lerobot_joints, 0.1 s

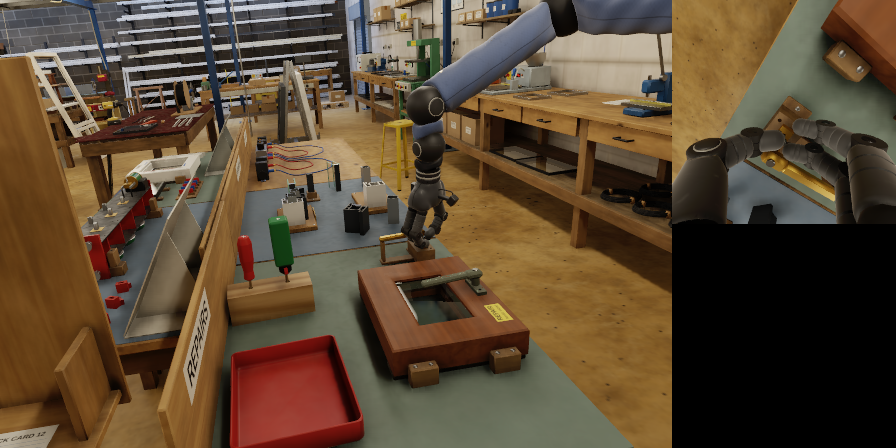R joints 103 65 -126 105 -69 -10 75, 672 -572 -1, 5 -17 -98, 60 79 -10, 3, tips 0 -11 159, 15 20 166, -15 9 160. Torso joints 803. Base. Camera 615 600 494, 23 -91 -35, -97 -21 -9
{"j1.pos": 103.1, "j2.pos": 64.6, "j3.pos": -126.5, "j4.pos": 104.8, "j5.pos": -68.5, "j6.pos": -10.5, "j7.pos": 75.4, "grip.pos": 2, "thumb_x.pos": 0.0, "thumb_y.pos": -11.1, "thumb_z.pos": 158.6, "index_x.pos": 15.2, "index_y.pos": 19.6, "index_z.pos": 165.6, "middle_x.pos": -15.2, "middle_y.pos": 9.4, "middle_z.pos": 160.0, "t1.pos": 802.9, "forward.pos": 0.0, "left.pos": 0.0, "turn_left.pos": 0.0}

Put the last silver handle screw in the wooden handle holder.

{"j1.pos": 102.7, "j2.pos": 64.6, "j3.pos": -126.5, "j4.pos": 104.4, "j5.pos": -68.1, "j6.pos": -10.6, "j7.pos": 75.2, "grip.pos": 0, "thumb_x.pos": 0.0, "thumb_y.pos": -9.2, "thumb_z.pos": 157.6, "index_x.pos": 15.2, "index_y.pos": 19.9, "index_z.pos": 165.7, "middle_x.pos": -15.2, "middle_y.pos": 5.5, "middle_z.pos": 158.2, "t1.pos": 802.9, "forward.pos": 0.0, "left.pos": 0.0, "turn_left.pos": 0.0}
